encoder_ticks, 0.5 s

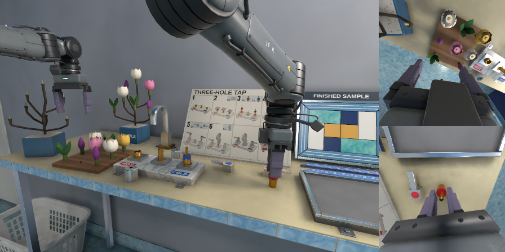R joints -11 2 43 80 -29 -71 -98, 254 -486 50, 0 0 -100, -99 12 0, 27. L joints -6 1 -11 103 -2 -97 13, 389 172 196, 0 0 -100, 0 -100 0, 94. Torso joints 709. Base. Camera -267 -299 275, 98 9 -20, 9 -100 0
1924,2073,2532,2955,1722,1242,935,27,1979,2059,1920,3223,2024,943,2200,94,709,0,0,2048

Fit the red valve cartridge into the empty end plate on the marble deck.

1926,2073,2535,2951,1720,1242,934,0,1979,2059,1920,3223,2024,943,2200,94,709,0,0,2048
